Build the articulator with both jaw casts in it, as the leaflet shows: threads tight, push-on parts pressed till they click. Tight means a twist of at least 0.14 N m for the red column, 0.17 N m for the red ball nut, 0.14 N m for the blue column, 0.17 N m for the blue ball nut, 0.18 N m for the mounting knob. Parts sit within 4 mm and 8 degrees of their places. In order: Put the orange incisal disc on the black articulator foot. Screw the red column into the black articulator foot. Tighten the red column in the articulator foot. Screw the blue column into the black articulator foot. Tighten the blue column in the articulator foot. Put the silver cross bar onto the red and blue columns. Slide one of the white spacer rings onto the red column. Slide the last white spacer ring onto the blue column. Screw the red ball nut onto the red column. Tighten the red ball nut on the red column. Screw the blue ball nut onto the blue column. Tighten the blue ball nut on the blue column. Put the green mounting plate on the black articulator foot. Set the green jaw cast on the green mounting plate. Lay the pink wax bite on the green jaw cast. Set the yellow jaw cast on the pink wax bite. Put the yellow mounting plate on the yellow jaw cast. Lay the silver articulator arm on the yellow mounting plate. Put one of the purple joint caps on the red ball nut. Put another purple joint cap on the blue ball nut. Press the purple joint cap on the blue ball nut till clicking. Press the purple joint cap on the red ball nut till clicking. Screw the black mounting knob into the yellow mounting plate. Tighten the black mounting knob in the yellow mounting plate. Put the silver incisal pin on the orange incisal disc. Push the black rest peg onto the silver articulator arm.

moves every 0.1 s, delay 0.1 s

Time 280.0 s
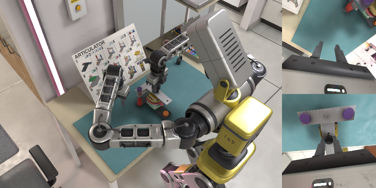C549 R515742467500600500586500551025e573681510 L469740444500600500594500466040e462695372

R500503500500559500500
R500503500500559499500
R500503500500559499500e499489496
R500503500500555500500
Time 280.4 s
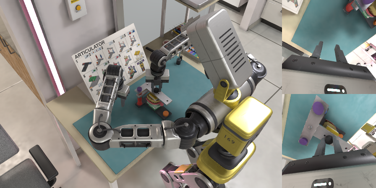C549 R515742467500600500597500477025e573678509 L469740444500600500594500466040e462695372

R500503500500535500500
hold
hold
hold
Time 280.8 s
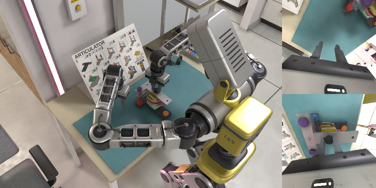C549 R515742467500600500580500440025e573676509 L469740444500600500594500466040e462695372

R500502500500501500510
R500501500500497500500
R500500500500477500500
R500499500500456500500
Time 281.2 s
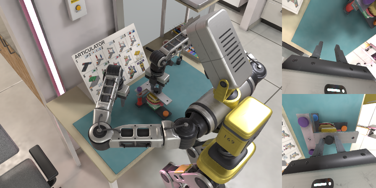C549 R515742467500600500588500452035e573677509 L469740444500600500594500466040e462695372

R500500500500446500500
R500500500500445500500
R500499500500445500500
R500500500500444500500
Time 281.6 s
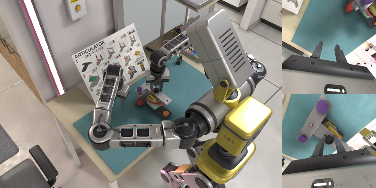C549 R515742467500600500595500531035e573680510 L469740444500600500594500466040e462695372

R500500500500444500500
R500500500500445500500
R500501500500445500500
R500500500500444500500
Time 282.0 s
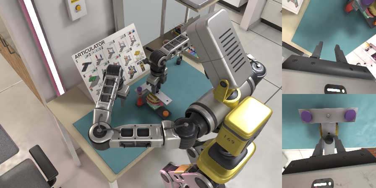C549 R515742467500600500541500591035e573683510 L469740444500600500594500466040e462695372

R500500500500444500500
R500500500500444500500
R500500500500445500500
R500500500500445500500
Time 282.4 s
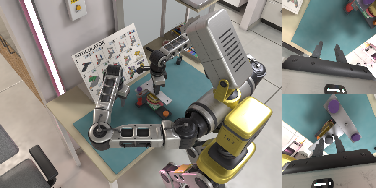C549 R515742467500600500459500591035e573685511 L469740444500600500594500466040e462695372

R500501500500444500500
R500500500500444500500
R500500500500445500500
R500500500500445499500
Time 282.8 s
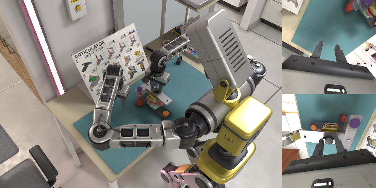C549 R515742467500600500405500531035e573687511 L469740444500600500594500466040e462695372

R500500500500444499500
R500500500499444500500
R500500500499445500500
R500500500500445500500
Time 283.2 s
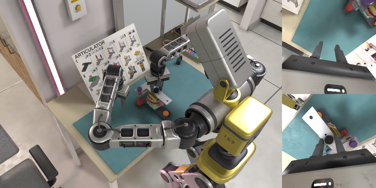C549 R515742467500600500413500450035e573689511 L469740444500600500594500466040e462695372

R500500500500444500500
R500501500500444500500
R500501500500445500500
R500500500500445500500
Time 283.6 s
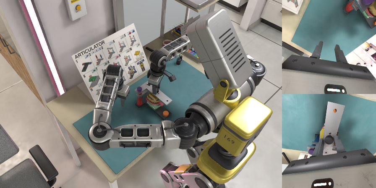C549 R515742467500600500479500402035e572691511 L469740444500600500594500466040e462695372

R500499500500444500500e499498499
R500500500500448500465
R500500500500468500500
R500500500500489500500
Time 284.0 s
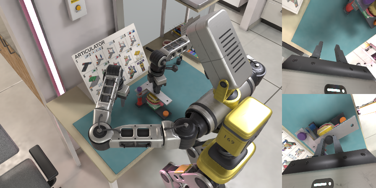C549 R515742467500600500547500412025e572691511 L469740444500600500594500466040e462695372

R500500500500498500500
R500500500500504500500
R500500500500524500500
R500500500500544500500
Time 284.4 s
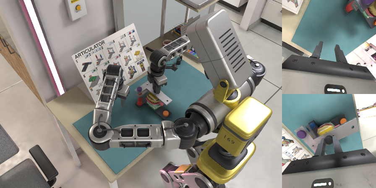C549 R515742467500600500534500406025e572691511 L469740444500600500594500466040e462695372

R500500500500554500500
R500500500500556500500
R500500500500556500500
R500500500500556500500
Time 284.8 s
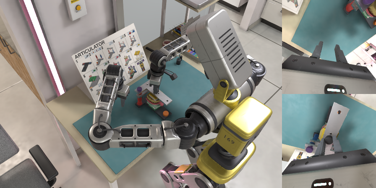C549 R515742467500600500454500411025e573690511 L469740444500600500594500466040e462695373

R500500500500556500500
R500500500500556500500
R500500500500556500500
R500500500501556500500
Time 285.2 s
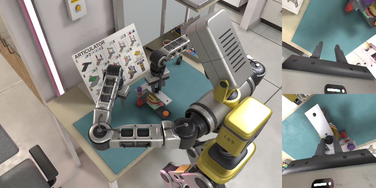C549 R515742467500600500403500475025e573689511 L469740444500600500594500466040e462695373

R500500500501556500500e501493500
R500500500500556500500
R500500500500556500500
R500500500500556500500
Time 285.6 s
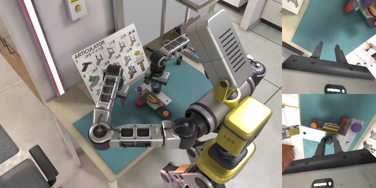C549 R515742467500600500417500556025e573687511 L469740444500600500594500466040e462695373

R500500500500556500500
R500500500500556500500
R500500500500555500500
R500500500501555500500
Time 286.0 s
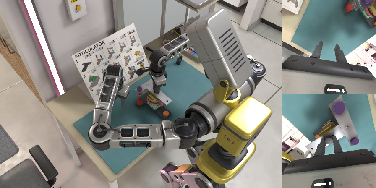C549 R515742467500600500486500599025e573685511 L469740444500600500594500466040e462695372

R500500500501556500500
R500500500500556500500e501491499
R500500500500556500500
R500500500501556500500
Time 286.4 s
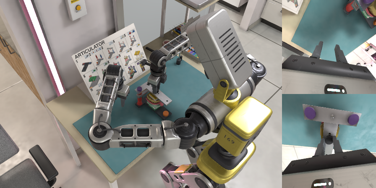C549 R515742467500600500564500576025e573682510 L469740444500600500594500466040e462695372

R500500500501556500500
R500501500500556500500
R500501500500556500500
R500501500500556500500
